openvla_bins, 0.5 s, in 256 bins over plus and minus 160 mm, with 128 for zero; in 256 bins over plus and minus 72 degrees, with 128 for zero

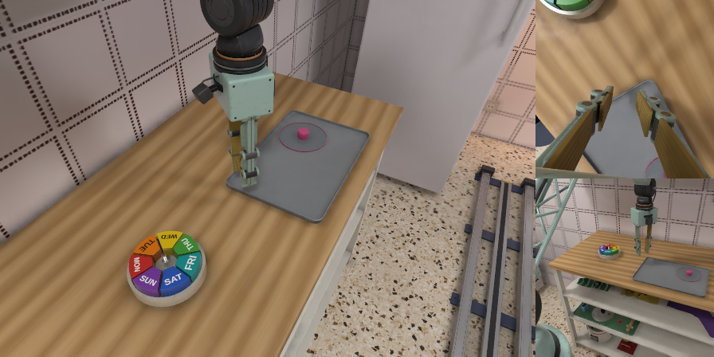R -52 -22 771, -2 73 68, -38 -64 67, 44. Camera 611, 1 -72 -69

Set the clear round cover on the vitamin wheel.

185 67 192 128 101 102 63
